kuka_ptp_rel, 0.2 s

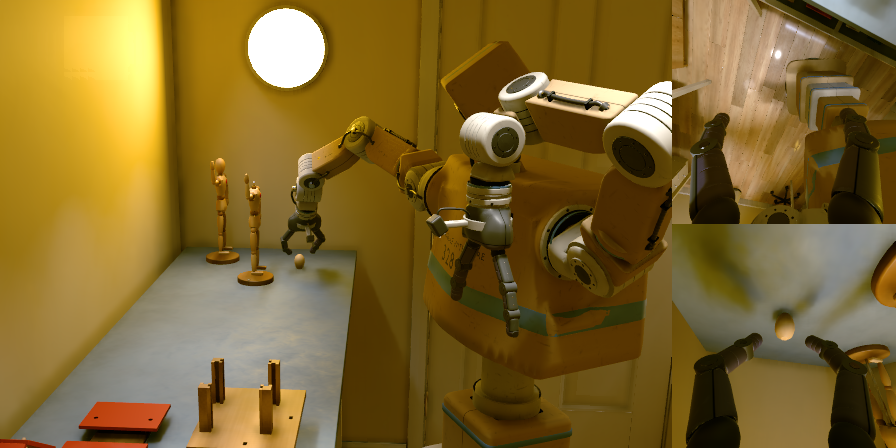R joints -5 107 -48 63 -38 7 83, 131 -879 62, -7 -52 -85, 99 -13 0, 50, tips 0 -34 146, 0 33 147. L joints 156 44 -98 135 -84 58 -89, 229 264 294, 0 0 -100, 0 -100 0, 126, tips 0 75 146, 0 -74 147. Torso joints 421. Base. Camera 769 1135 660, -34 -91 -24, -94 34 1

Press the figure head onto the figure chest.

R: PTP_REL {A1 -2.75, A2 -2.24, A3 3.36, A4 -3.64, A5 -0.38, A6 0.43, A7 -1.89}
R: GRIP(50.5)
